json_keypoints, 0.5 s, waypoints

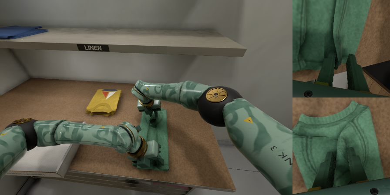R 605 9 33, 22 -26 -94, -6 -97 25, 22. L 361 -22 27, 1 -57 -82, 0 -82 57, 20. Base. Head 6 40. Camera 179 8 516, 76 7 -65, 10 -100 0
{"right": {"points": [579.1, 39.8, 146.3, 606.6, 29.0, 28.1, 604.2, -11.8, 38.8]}, "left": {"points": [359.6, 46.7, 125.9, 360.8, -38.2, 38.8, 360.7, -5.8, 16.1]}, "base": [0.0, 0.0, 0.000], "head": [0.098, 0.701]}

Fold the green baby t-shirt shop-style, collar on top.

{"right": {"points": [560.0, 52.1, 149.3, 587.7, 61.6, 31.0, 586.9, 19.5, 35.0]}, "left": {"points": [361.8, 61.4, 146.1, 363.0, -18.1, 53.4, 362.8, 21.6, 30.6]}, "base": [0.0, 0.1, 0.000]}
